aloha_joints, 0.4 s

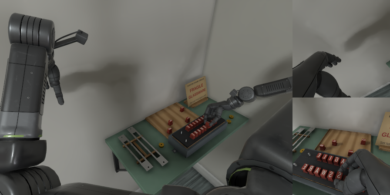R joints 45 84 -80 107 113 -18 8, 371 -320 91, -10 60 -79, 99 1 -13, 6, tips 15 32 124, 15 60 126, 6 45 63, -10 42 56, -22 42 51. L joints 75 39 -34 91 51 -103 27, 555 286 414, 0 0 -100, -100 0 0, 96, tips 15 12 123, 21 -106 124, 4 -106 125, -13 -107 122, -28 -104 102. Torso joints 352. Base. Camera 18 349 704, 66 -51 -56, -61 -79 0
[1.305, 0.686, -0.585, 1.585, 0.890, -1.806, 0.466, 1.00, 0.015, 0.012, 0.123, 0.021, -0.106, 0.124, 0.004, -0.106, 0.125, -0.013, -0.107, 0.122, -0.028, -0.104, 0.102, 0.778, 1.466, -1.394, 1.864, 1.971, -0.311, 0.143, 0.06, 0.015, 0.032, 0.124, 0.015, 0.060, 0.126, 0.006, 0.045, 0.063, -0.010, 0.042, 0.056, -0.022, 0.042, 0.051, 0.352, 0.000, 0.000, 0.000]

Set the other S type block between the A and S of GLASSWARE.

[1.305, 0.686, -0.586, 1.585, 0.890, -1.806, 0.467, 1.00, 0.015, 0.012, 0.123, 0.021, -0.106, 0.124, 0.004, -0.106, 0.125, -0.013, -0.107, 0.122, -0.028, -0.104, 0.102, 0.808, 1.457, -1.427, 1.876, 1.743, -0.294, 0.358, 0.00, 0.016, 0.046, 0.120, 0.018, 0.047, 0.121, 0.006, 0.044, 0.063, -0.010, 0.042, 0.056, -0.021, 0.041, 0.051, 0.352, 0.000, 0.000, 0.000]
